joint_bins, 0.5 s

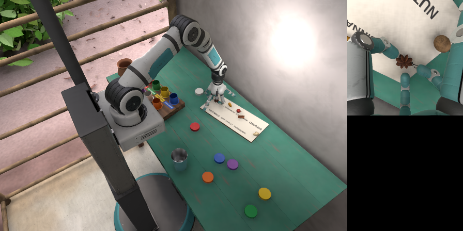R joints -11 62 88 0 30 -76, 616 112 21, 0 0 -100, 5 100 0, 43, tips 0 -30 133, 111 -36 131, 17 24 133, -17 24 133, -111 -36 131. Torso joints 890. Base. Camera -66 -694 1123, 28 59 -76, 86 -51 -9

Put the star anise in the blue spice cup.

128 131 126 128 127 128 41 128 133 128 128 128 128 125 124 128 132 123 128 128 128 128 128 128 128 128
